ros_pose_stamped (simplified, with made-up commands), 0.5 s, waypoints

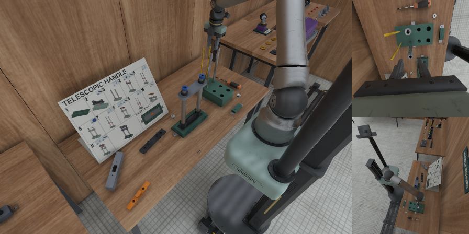R 551 -262 1039, 0 0 -100, -100 0 0, 36. Base. Camera -46 653 1633, 46 -49 -74, -72 -69 0
pose: {position: {x: 0.5509, y: -0.2622, z: 1.0391}, orientation: {x: 0.708, y: -0.706, z: 0.000, w: 0.002}}
gripper: {position: 0.0360}
base: {forward: 0.0000, left: 0.0000, turn_left: 0.000}

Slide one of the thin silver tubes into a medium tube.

pose: {position: {x: 0.5512, y: -0.2622, z: 0.9933}, orientation: {x: 0.709, y: -0.706, z: 0.000, w: 0.001}}
